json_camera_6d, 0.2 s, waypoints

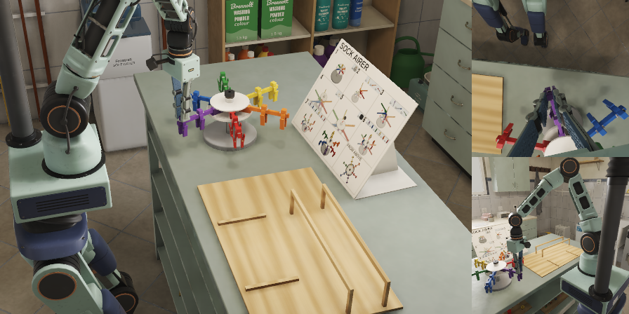R -150 -124 1963, -2 83 56, -62 -45 65, 14. Base. Camera 1980, 0 -83 -55
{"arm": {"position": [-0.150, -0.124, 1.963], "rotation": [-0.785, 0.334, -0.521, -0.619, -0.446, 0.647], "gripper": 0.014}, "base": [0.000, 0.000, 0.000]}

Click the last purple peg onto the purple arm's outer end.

{"arm": {"position": [-0.149, -0.124, 1.963], "rotation": [-0.785, 0.332, -0.522, -0.619, -0.445, 0.647], "gripper": 0.028}, "base": [0.000, 0.000, 0.000]}
